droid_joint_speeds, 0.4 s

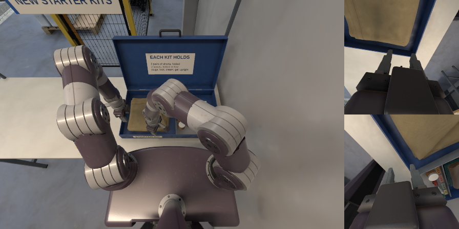R joints -48 37 48 74 0 21 -19, 317 97 960, -1 -1 -100, 92 -39 0, 45. L joints 16 40 25 104 1 11 -108, 396 287 995, 1 0 -100, -100 1 -1, 50. Torso joints 896. Base. Head 0 62. Camera 7 0 1753, 47 0 -88, 0 -100 0

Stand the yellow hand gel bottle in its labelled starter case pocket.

[0.00, 0.00, 0.00, 0.00, 0.00, 0.00, 0.01, 0.52, 0.00, 0.00, 0.00, 0.00, 0.00, 0.00, -0.01, 0.47, 0.000, -0.037, 0.224, 0.004, 0.00, 0.00]
